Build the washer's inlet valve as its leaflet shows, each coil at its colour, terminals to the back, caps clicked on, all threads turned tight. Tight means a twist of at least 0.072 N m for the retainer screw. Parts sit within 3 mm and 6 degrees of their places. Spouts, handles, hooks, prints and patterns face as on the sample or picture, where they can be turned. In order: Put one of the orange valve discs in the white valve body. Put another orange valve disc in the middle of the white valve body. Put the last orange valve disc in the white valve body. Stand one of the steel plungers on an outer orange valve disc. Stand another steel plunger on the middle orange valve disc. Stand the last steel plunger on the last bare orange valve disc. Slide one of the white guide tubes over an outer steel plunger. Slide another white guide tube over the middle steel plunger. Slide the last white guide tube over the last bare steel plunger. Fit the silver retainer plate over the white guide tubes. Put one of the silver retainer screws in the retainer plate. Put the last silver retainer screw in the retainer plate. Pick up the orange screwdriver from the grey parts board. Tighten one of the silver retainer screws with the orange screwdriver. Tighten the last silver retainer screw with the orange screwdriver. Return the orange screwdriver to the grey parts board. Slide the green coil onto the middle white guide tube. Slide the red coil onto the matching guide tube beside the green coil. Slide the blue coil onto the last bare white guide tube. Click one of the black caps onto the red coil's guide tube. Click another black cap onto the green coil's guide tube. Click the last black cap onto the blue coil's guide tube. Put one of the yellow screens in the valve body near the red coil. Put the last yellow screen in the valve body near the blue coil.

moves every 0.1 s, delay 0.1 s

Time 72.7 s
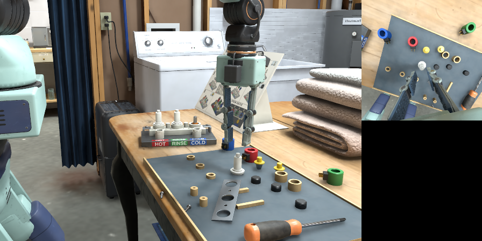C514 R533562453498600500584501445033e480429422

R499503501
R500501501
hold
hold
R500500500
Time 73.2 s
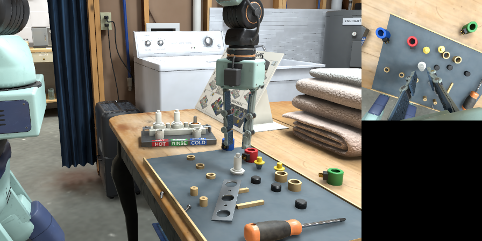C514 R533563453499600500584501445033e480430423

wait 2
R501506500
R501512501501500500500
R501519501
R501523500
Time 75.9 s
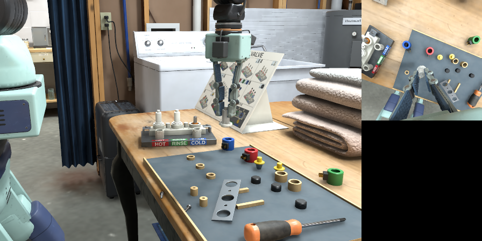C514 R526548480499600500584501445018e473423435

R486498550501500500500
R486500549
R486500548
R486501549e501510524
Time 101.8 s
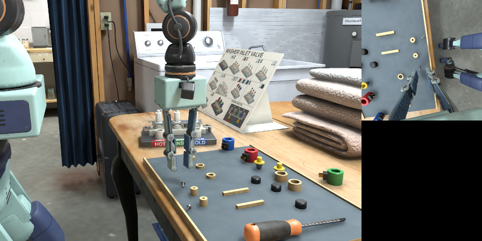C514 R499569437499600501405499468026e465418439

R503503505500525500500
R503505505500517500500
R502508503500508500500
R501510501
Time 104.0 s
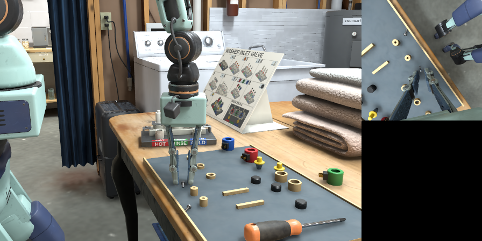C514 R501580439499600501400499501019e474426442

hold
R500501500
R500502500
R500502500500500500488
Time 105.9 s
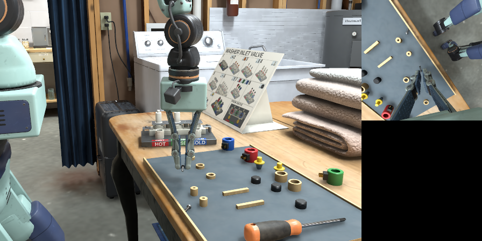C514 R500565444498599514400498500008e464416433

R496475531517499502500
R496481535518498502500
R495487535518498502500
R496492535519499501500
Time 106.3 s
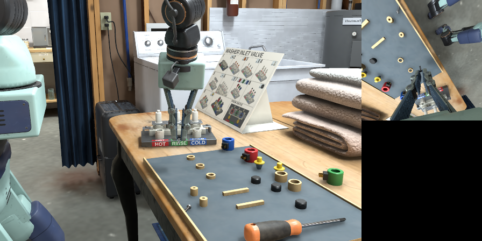C514 R498557456495593535400495497008e461414423

R496496534519499501500e516512471
R496498533519499501500
R495499533519499501500
R495500533520499501500
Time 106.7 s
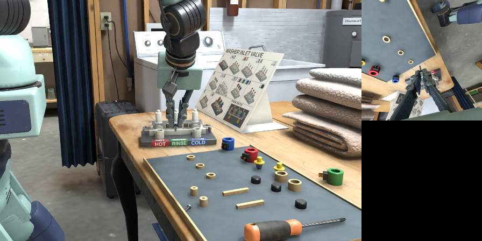C514 R496554471492581559400495494008e468419412

R496501533520499501500
R496502533519499501500
R495502535519499501500
R495502536519500501500
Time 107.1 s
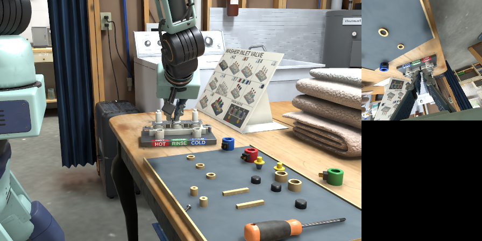C514 R494554485490561579401495491008e480433401

R495503537518500500500
R494504539518500500500
R493507543519500501500
R493510545518500501500
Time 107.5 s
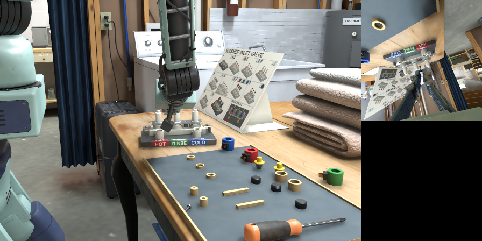C514 R492555502489537592401497489008e492456395

R493514541514500500500
R494517533511500500500
R496516519506500500500
R498513507
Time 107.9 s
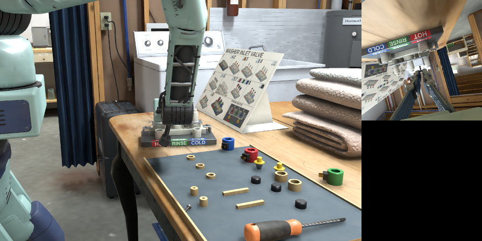C514 R489561518488518598401499489008e499478398

R499508501
R499505500
hold
hold
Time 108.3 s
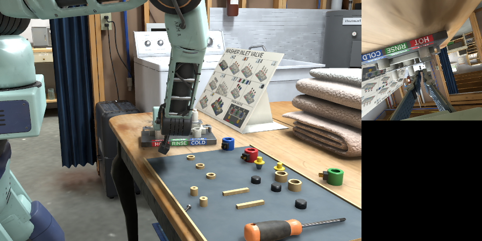C514 R489564518489518598401499489008e499480398

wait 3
R501500501
R501500503501500500500
R501499505
R502499506501501499500
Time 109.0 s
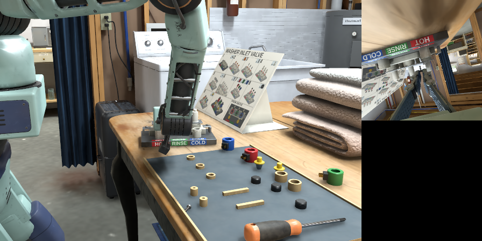C514 R489564519489517598401499489008e500481399

R502499506
R502500505
R501500505
R500501506
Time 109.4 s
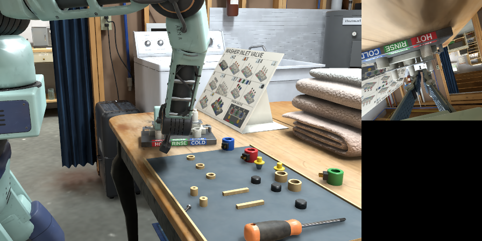C514 R490564522490517598401500490008e500482400

R499501506
R499501505
R499501505
R500501504
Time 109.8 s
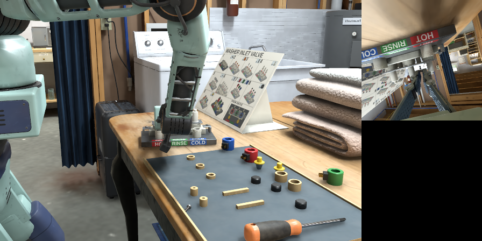C514 R490564524490516598401500490008e500483401

R500501502
R500502501
hold
R500502500
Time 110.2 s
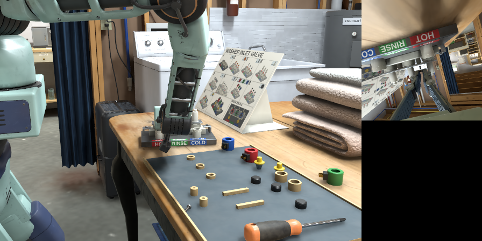C514 R490565525490517598401500490008e501484402

R500502500
R500503500
R500503500
R500503500
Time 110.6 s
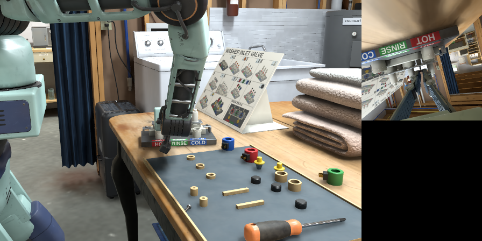C514 R490566525490517598401500490008e501485402

R500503500
R500504500
hold
hold
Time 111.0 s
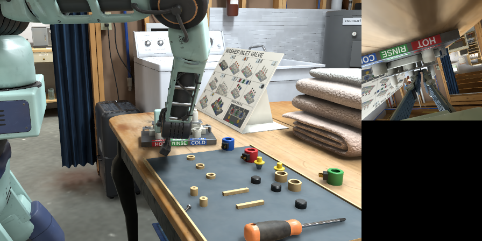C514 R490567525490516598401500490008e501486402

hold
R500500500500500500504
hold
R501499495
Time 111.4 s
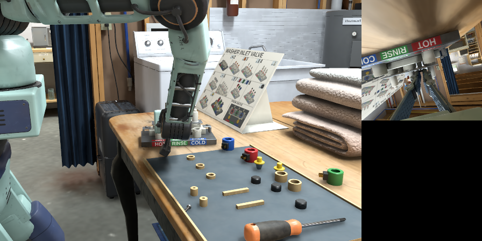C514 R490567525490516598401500490012e501486402

R501498487
R501493483
R501486484
R503482480498500502500
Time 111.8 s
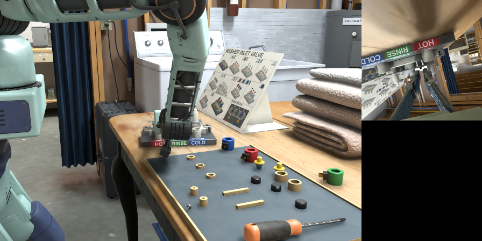C514 R490565520490516598401500490012e499481398

R504482473494501504500
R505485463490502505516
R506489454487502507500
R507493451486503509500
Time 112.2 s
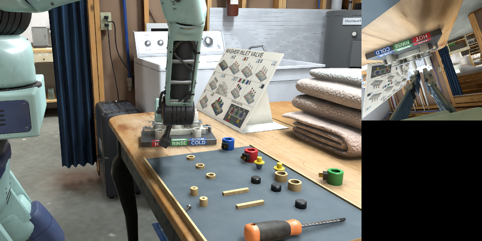C514 R492558506491527596401493492016e493460393

R507495452485503509500
R506496455484504509500
R506496458483505509500
R505497460483505509500
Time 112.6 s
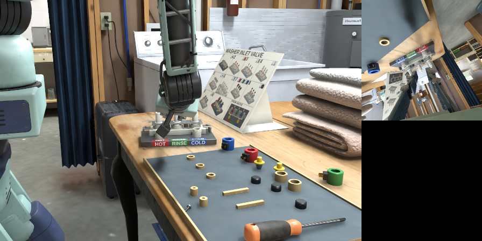C514 R495556485492548588402479502028e482438396

R506498462484506508500
R506498463484507508500
R505498465484507507500
R506498464483508507500
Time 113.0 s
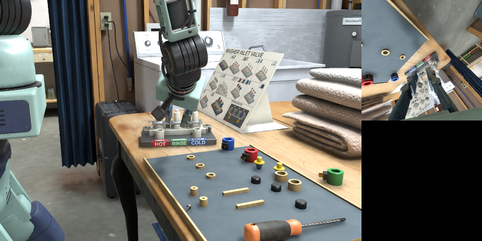C514 R498555469493566575406470518028e472425404

R506499464483508507500
R505499464483508506500
R506499464483509505500
R506499464483510505500
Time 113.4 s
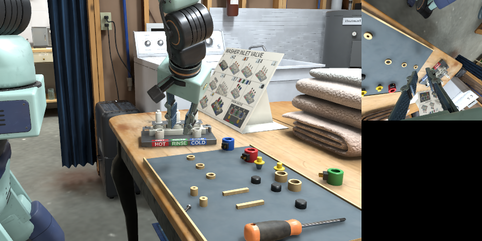C514 R500554453494582557413468537028e464416413

R506499463484510504500
R506500462484510503500
R506501462484510503500
R506504460483510503500
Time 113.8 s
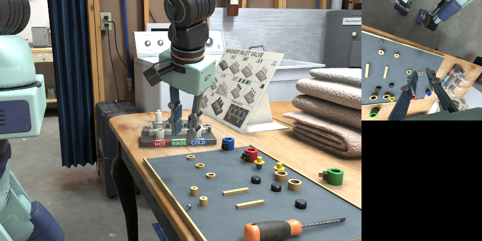C514 R502554437497593537422475557028e460413419

R506508457483511502500
R506514457484511501500
R506521459485510501500
R505530467487508500500
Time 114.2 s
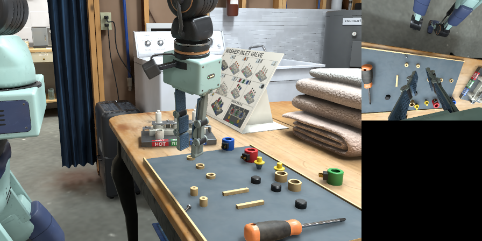C514 R505558418499599515433488573028e463415424

R503535479490506500500
R501533489493504500500
R501523496
R500513499
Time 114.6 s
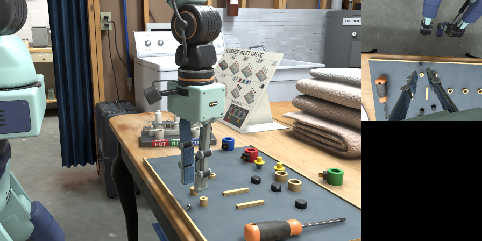C514 R507572410499600502439497579028e473423426

hold
R500502501
R500501501
hold
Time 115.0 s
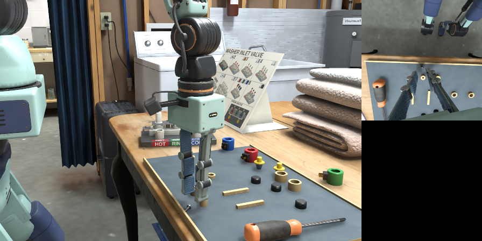C514 R507574410499600502439498579028e474424426

hold
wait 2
R501503499499500500500
R501506499
R501510499499499500500
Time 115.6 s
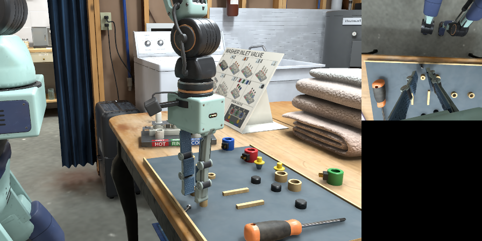C514 R507575410499600501439499579028e475425426

R501512499
R501510500500499500500
R500506500
hold
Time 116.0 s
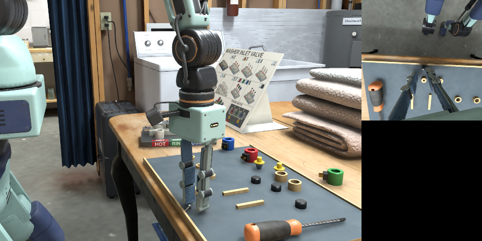C514 R507580410499600501438499578028e478428425

R500501500
hold
R500501500
R499502500
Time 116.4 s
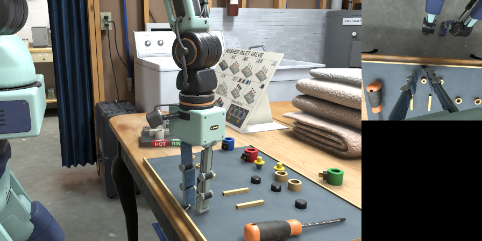C514 R507580410499600501438499578028e478428425

hold
R500501500
R500502500500500500479
hold
